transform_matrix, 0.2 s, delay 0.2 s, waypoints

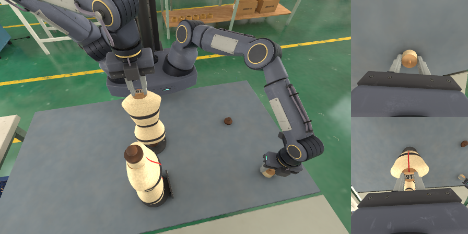R 403 -41 346, 0 -1 -100, -2 100 -1, 25. L 628 419 20, 0 0 -100, 40 92 -1, 41. Base. Camera 765 15 691, -58 9 -81, 17 99 -2
right matrix: -1.000 -0.017 0.002 0.403 -0.017 1.000 -0.006 -0.041 -0.002 -0.006 -1.000 0.346; gripper: 0.025
left matrix: -0.916 0.401 -0.001 0.628 0.401 0.916 -0.005 0.419 -0.001 -0.005 -1.000 0.020; gripper: 0.041
base: 0.000 0.000 0.000

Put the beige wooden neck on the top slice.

right matrix: -1.000 -0.025 0.002 0.403 -0.025 1.000 -0.005 -0.041 -0.002 -0.005 -1.000 0.346; gripper: 0.000
left matrix: -0.916 0.401 -0.002 0.627 0.401 0.916 -0.005 0.419 0.000 -0.005 -1.000 0.020; gripper: 0.031
base: 0.001 0.000 0.000
